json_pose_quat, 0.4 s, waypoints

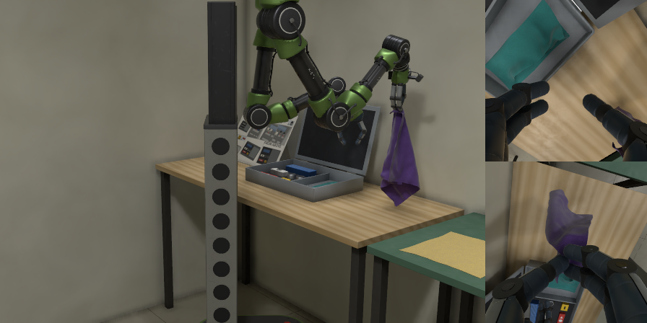R 541 26 403, -1 0 -100, -57 -82 0, 0, tips 0 -6 144, 12 6 146, -12 4 145. L 411 245 232, 0 0 -100, 97 -24 0, 36, tips 0 27 145, 12 -26 147, -12 -27 147. Base. Camera -64 -2204 712, 1 97 -23, 100 -1 0
{"right": {"position": [0.541, 0.026, 0.403], "rotation": [0.001, -0.955, 0.298, 0.005], "gripper": 0.000, "thumb": [0.000, -0.006, 0.144], "index": [0.012, 0.006, 0.146], "middle": [-0.012, 0.004, 0.145]}, "left": {"position": [0.411, 0.245, 0.232], "rotation": [0.000, 0.788, 0.615, -0.001], "gripper": 0.036, "thumb": [0.000, 0.027, 0.145], "index": [0.012, -0.026, 0.147], "middle": [-0.012, -0.027, 0.147]}, "base": [0.000, 0.000, 0.000]}

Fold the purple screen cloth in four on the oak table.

{"right": {"position": [0.571, 0.048, 0.441], "rotation": [0.001, -0.943, 0.333, 0.000], "thumb": [0.000, 0.019, 0.129], "index": [0.012, -0.015, 0.135], "middle": [-0.012, -0.015, 0.135]}, "left": {"position": [0.411, 0.246, 0.232], "thumb": [0.000, 0.028, 0.145], "index": [0.012, -0.027, 0.147], "middle": [-0.012, -0.026, 0.147]}}
